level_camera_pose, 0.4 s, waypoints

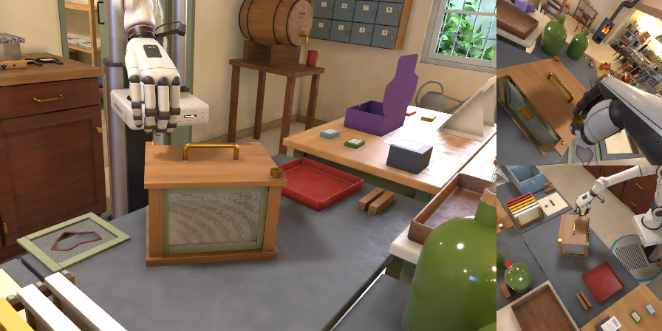R -181 294 934, -1 100 1, 49 1 -87, 18, tips 22 49 176, 29 87 178, 5 89 178, -18 84 173, -39 88 155. Base. Camera 1282, 3 38 92, 100 -8 0
R455573484499600501549501413018t500500500i500500500m500500500r500500500l500500500 B500500500

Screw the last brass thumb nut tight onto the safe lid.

R453573485501600500581500441003t499514496i499492498m501493498l500501500
